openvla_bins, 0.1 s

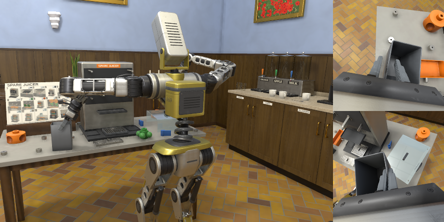R 56 -218 1869, -53 74 43, 45 -19 88, 3. L -616 95 1495, -57 82 2, -27 -20 94, 34. Base. Camera 565, 2 -98 -21

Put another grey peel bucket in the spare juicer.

128 128 128 128 128 128 0 128 128 128 128 128 128 0 128 128 128
